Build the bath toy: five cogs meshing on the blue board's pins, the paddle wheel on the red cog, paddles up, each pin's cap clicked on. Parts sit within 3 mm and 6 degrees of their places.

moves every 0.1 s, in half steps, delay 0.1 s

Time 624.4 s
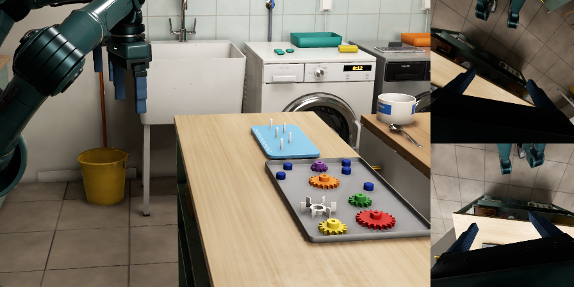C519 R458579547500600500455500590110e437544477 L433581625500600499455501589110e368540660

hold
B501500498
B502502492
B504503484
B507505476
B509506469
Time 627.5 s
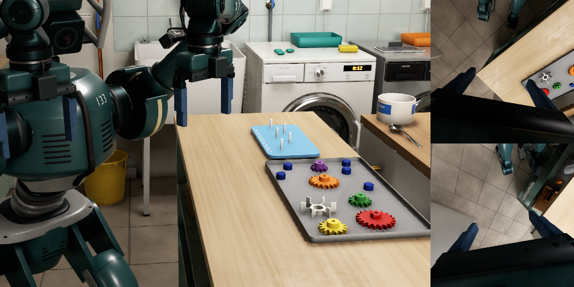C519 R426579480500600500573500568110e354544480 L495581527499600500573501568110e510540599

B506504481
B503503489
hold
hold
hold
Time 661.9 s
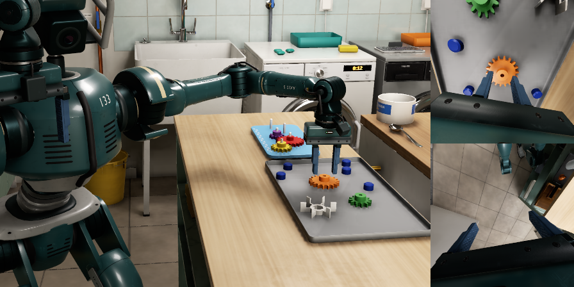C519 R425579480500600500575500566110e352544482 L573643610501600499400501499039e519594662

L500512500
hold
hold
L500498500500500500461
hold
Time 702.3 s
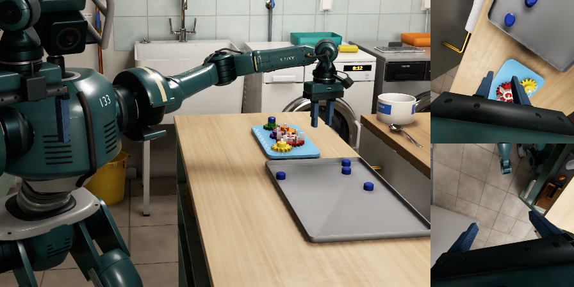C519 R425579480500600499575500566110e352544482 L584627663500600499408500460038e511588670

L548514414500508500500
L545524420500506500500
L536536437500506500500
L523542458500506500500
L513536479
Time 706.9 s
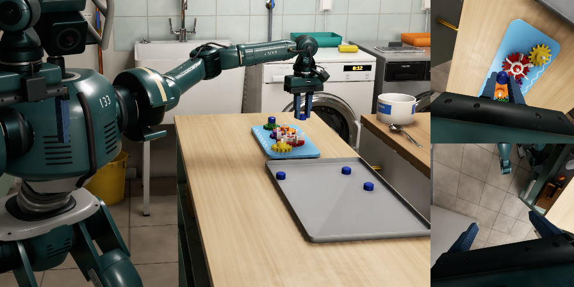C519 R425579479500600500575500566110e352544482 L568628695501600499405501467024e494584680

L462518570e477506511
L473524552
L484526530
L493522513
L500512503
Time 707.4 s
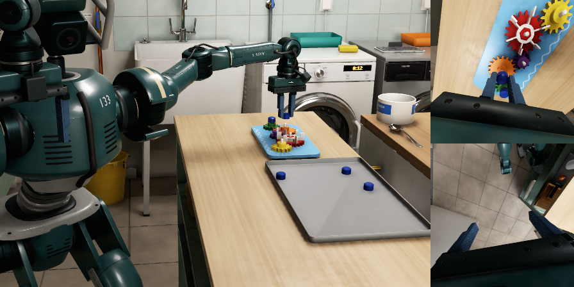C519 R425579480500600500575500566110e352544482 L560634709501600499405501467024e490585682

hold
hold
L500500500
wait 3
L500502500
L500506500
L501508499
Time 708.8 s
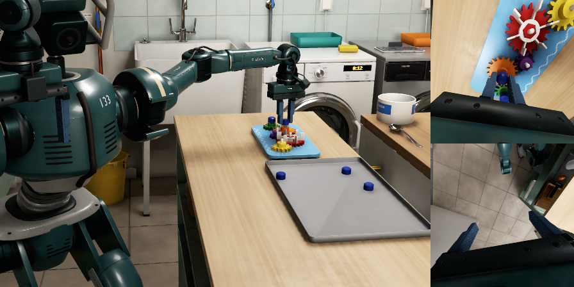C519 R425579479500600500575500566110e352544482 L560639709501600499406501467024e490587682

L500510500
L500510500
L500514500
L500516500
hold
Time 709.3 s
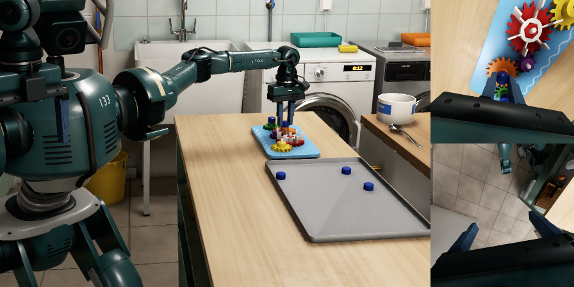C519 R425580479500600500575500566110e352544482 L560640709502600499406501467024e490587682

L500512500
L500506500
L500502500
L500498500
hold
L500496500
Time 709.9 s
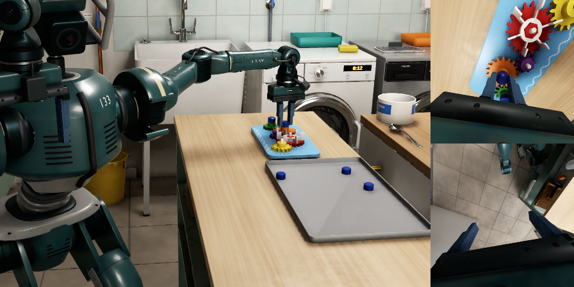C519 R425579480500600500575500566110e352544482 L560639709501600499406501467024e490587682

hold
hold
L500500500
hold
hold
hold
L500498500500500500515
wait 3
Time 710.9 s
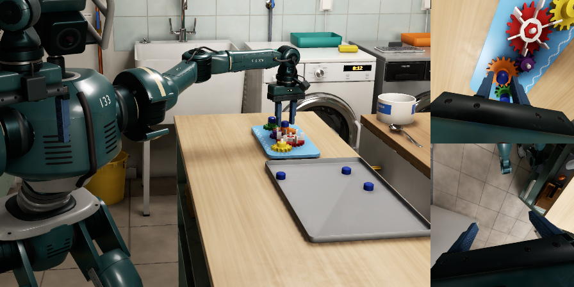C519 R425579480500600500575500566110e352544482 L560639710501600499406501467039e490587682

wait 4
L500502497
hold
L500500500
hold
hold
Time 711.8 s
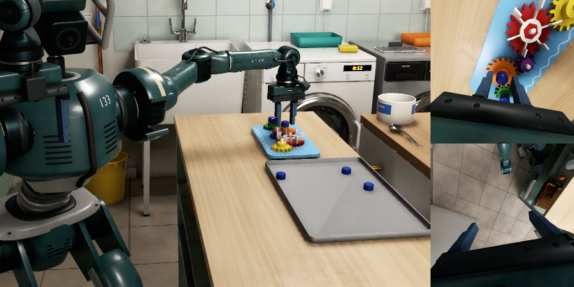C519 R425579480500600500575500566110e352544482 L560639709501600499406501467039e490587682

L500476500
L501452496
L509448472
L522456445
L532472421
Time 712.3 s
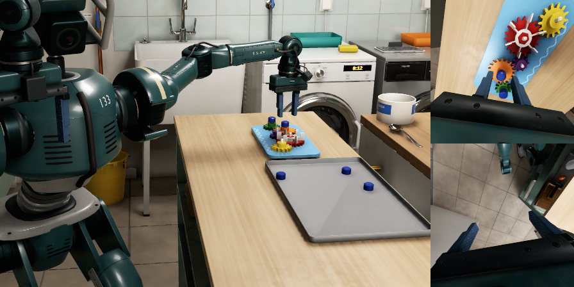C519 R425579480500600499575500566110e352544482 L563629703501600499405501467039e491583681

L538486404
L539496397e530504488
L538500396e536510485
L539500397e540512481
L539502397
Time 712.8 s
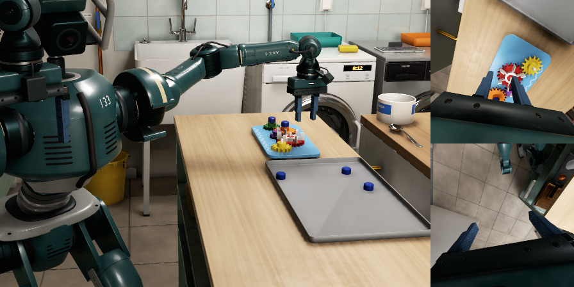C519 R425579480500600500575500566110e352544482 L573627675501600500405501467039e499583677

L539502397
L539502397
L539502397499500501500
L539504397
L539512397
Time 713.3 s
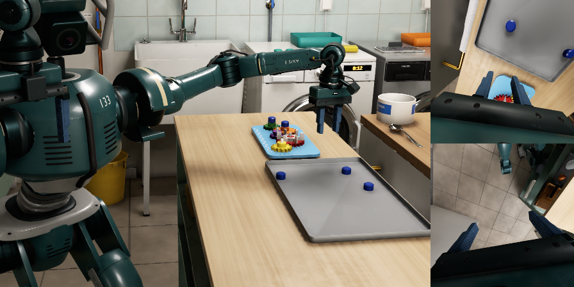C519 R425579480500600499575500566110e352544482 L586627644500600499405500467039e515589667

L537522403
L529534424
L519542448
L510540473
L504530490
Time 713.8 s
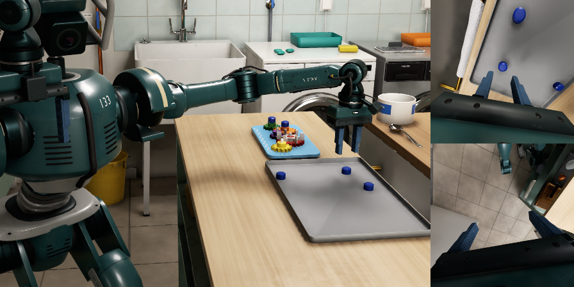C519 R425579479500600500575500566110e352544482 L592636629500600499405500467039e524596656

L501514499
L499504501
hold
hold
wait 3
L501512499500502500500
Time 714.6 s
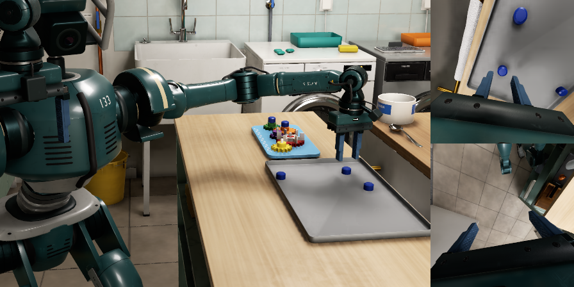C519 R425579479500600500575500566110e352544482 L592638629500600499405500467039e524596657

L500528497
L500536497
L500534500
L500524500
L500516500
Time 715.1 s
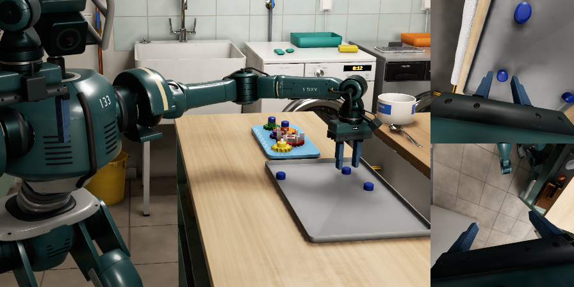C519 R425579480500600500575500566110e352544482 L592645628500600499405500468039e523597657

L500508500
hold
hold
L500500500500502500461
hold
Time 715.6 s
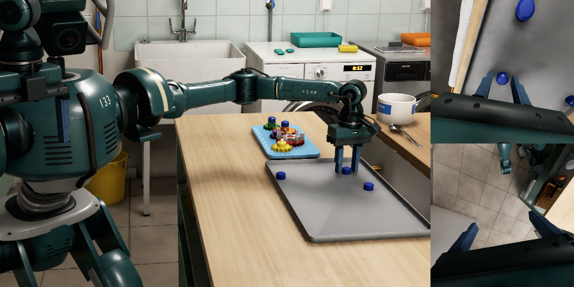C519 R425579480500600500575500566110e352544482 L592647628500600499405500469036e523597657

hold
hold
hold
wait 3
L500472500
L499444501
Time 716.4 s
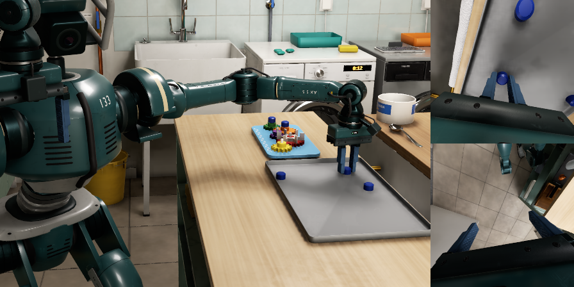C519 R425579480500600500575500566110e352544482 L592646628500600499405500469024e523597657

L493432513
L486432528
L473444552
L460460576
L452476589e438460560
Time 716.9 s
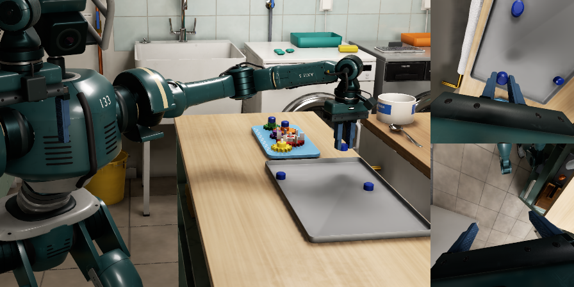C519 R425579479500600500575500566110e352544482 L587630637501600499405500469024e517590664

L451490590e434468556
L449498589
L449498591
L449496591
L449498591
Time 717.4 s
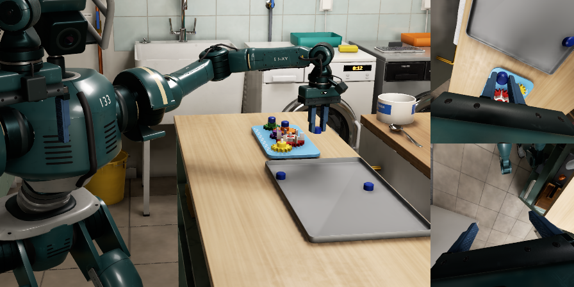C519 R425579479500600500575500566110e352544482 L573627662500600499405500469024e498582678

L451500590e440494528
L451500590e445498523
L449504591e447500521
L451510587
L460520573
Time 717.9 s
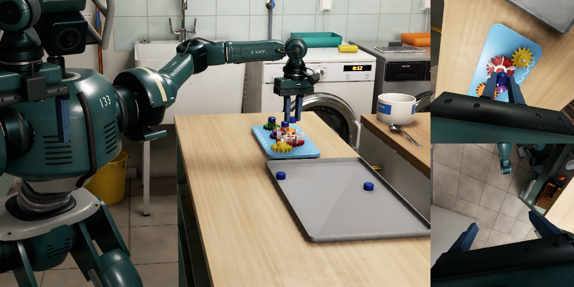C519 R425579480500600500575500566110e352544482 L559628687500600499405500469024e483581684

L470526555
L483526531
L493522513
L499512504
hold
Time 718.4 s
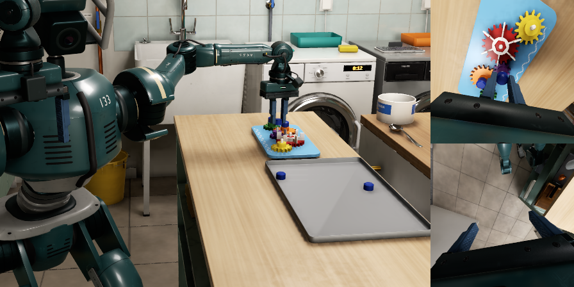C519 R425579480500600500575500566110e352544482 L553635697500600499405500469024e479582685

L500500500
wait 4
L500502500
L500506500
L500508497
L500510497
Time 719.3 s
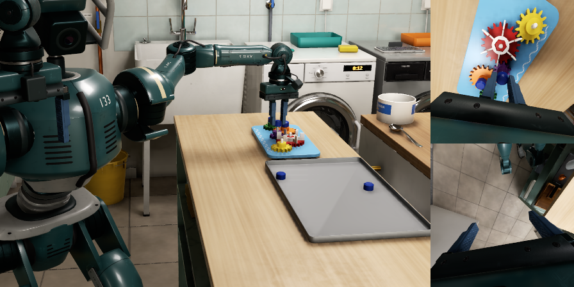C519 R425579480500600500575500566110e352544482 L553636697500600499405500469024e479582685

L500512500
L499512501
L500510500
L500510500
L500512500
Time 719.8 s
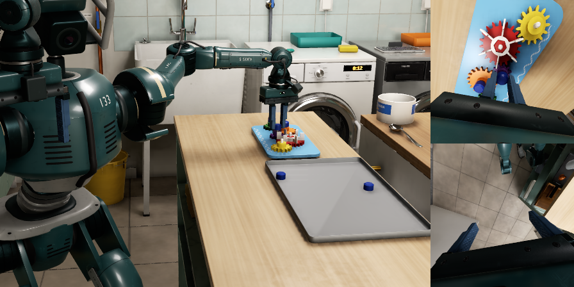C519 R425579480500600500575500566110e352544482 L553639697500600499405500469024e479583685

L500512500
L500516500
hold
hold
L500512500
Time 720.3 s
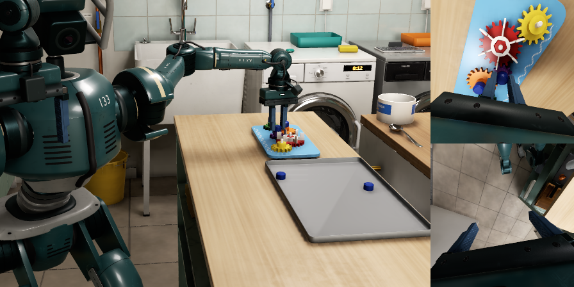C519 R425580479500600500575500566110e352544482 L553639697501600499405501469024e479583686

L500506500
L500502500
L500498500
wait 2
L500498500500500500515
hold
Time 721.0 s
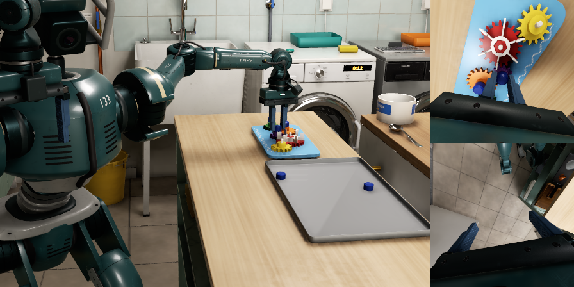C519 R425579480500600500575500566110e352544482 L553639697500600499405500469024e479583685

hold
hold
hold
hold
L500476500e503500500
L500454497500498500500
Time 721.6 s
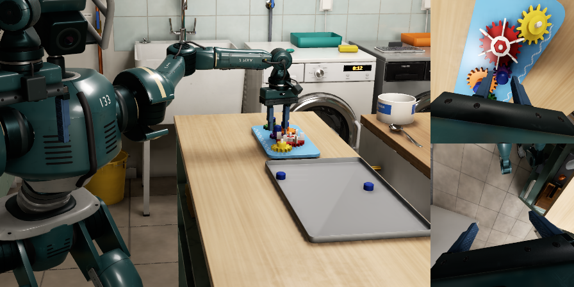C519 R425579480500600499575500566110e352544482 L553639697500600499405500469039e479583685

L499452479500488500500
L496462459500476500500
L495474441500470500500
L494484428500466500500
L492492424500466500500
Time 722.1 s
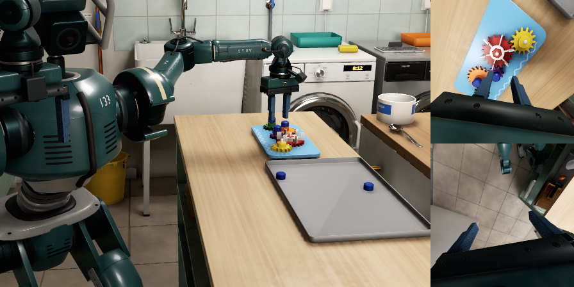C519 R425579480500600499575500566110e352544482 L552628687500600499412500452039e477578685

L492498421500466500500
L492500421499466501500e504498499
L492500421499464501500
L495500421499464499500
L492500421499466499500
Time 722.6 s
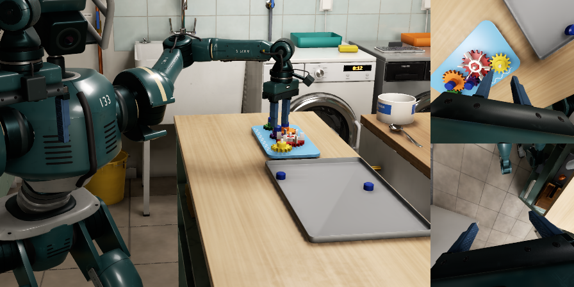C519 R425579480500600499575500566110e352544482 L550627665500600500433500425039e478576684

L492500421500466500500
L494500422500464500500
L494502422499464501500
L492502421499466501500
L492504421500466500500
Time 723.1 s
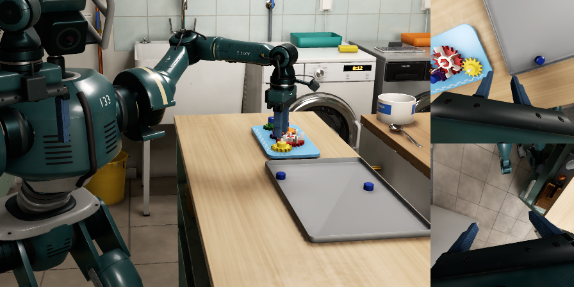C519 R425579480500600499575500566110e352544482 L548627643500600500461500408039e485574681

L492508421500464500500e540506486
L492518424499464499500
L494526431499466499500
L495534449499470501500
L496538467499476501500
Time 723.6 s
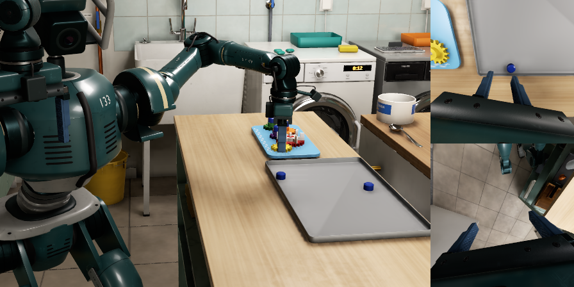C519 R425579479500600500575500566110e352544482 L546632623500600500493500400039e496575677

L497532483500484500500
L499522493500490500500
L501512499
hold
hold
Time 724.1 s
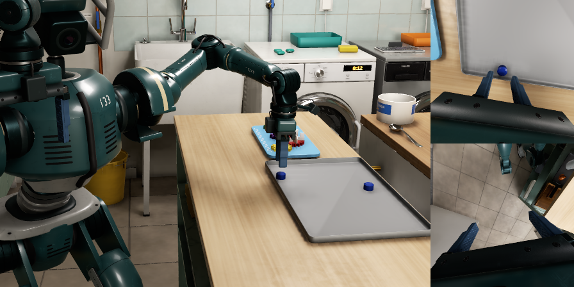C519 R425579480500600500575500566110e352544482 L546638619500600500505500400039e498576676

hold
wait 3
L499514501
L497528500
L497534500
L500534500
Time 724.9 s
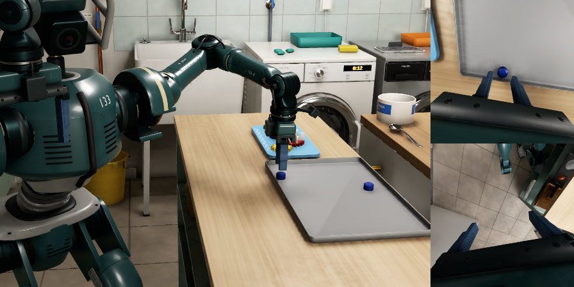C519 R425579480500600500575500566110e352544482 L546643619500600500505500400039e499576676

L500528500
L500518500
hold
L500502500
L500500500500502500461
